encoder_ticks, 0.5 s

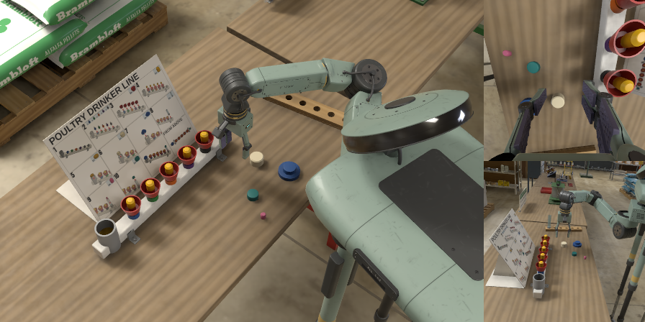R joints 51 105 -71 120 -67 98 -32, 602 83 132, 0 0 -100, 96 26 0, 62. Torso joints 590. Base. Camera -322 718 1528, 50 -35 -79, -58 -82 0
2630,3243,1241,3415,1282,3163,1682,62,590,0,0,2048

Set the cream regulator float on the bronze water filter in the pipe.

2762,3166,1185,3474,1194,3148,1583,62,590,0,0,2048
